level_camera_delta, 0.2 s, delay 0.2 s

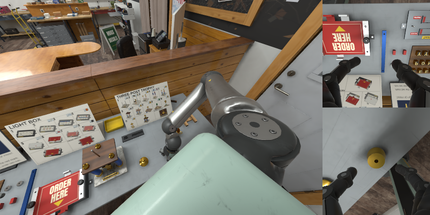R 58 725 216, 0 100 0, 92 0 -38, 69, tips 0 -44 145, 23 103 129, 0 42 147, -23 103 129. L -676 523 -39, 0 100 0, -94 0 -34, 55, tips 0 37 144, 23 -102 129, 0 -36 147, -23 -103 129. Base. Camera 785, 0 75 66, 100 0 0

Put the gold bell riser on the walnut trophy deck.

R502532503500500500491t500505500i500500500m500495500r500500501 L500500500500500500501t500500500i500501500m500500500r500501500
